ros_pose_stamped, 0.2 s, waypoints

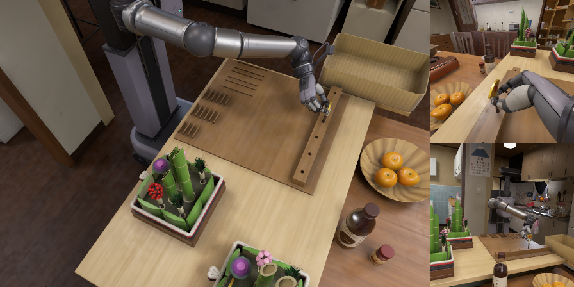R 713 -134 98, 76 0 -65, 0 -100 0, 2, tips 13 28 104, 14 48 106, 5 37 57, -8 34 51. Base. Camera 733 -823 851, -29 48 -83, 89 46 -4
pose: {position: {x: 0.7132, y: -0.1340, z: 0.0978}, orientation: {x: 0.908, y: -0.001, z: 0.419, w: 0.001}}
gripper: {position: 0.0024}
thumb: {thumb_x: 0.0128, thumb_y: 0.0277, thumb_z: 0.1043}
index: {index_x: 0.0142, index_y: 0.0482, index_z: 0.1056}
middle: {middle_x: 0.0053, middle_y: 0.0371, middle_z: 0.0572}
ring: {ring_x: -0.0080, ring_y: 0.0335, ring_z: 0.0508}
base: {forward: 0.0000, left: 0.0000, turn_left: 0.000}

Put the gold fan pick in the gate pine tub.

pose: {position: {x: 0.7008, y: -0.1452, z: 0.1404}, orientation: {x: 0.908, y: -0.001, z: 0.420, w: 0.001}}
gripper: {position: 0.0000}
thumb: {thumb_x: 0.0137, thumb_y: 0.0373, thumb_z: 0.1016}
index: {index_x: 0.0152, index_y: 0.0383, index_z: 0.1025}
middle: {middle_x: 0.0053, middle_y: 0.0372, middle_z: 0.0547}
ring: {ring_x: -0.0081, ring_y: 0.0336, ring_z: 0.0495}
base: {forward: 0.0000, left: -0.0001, turn_left: 0.000}
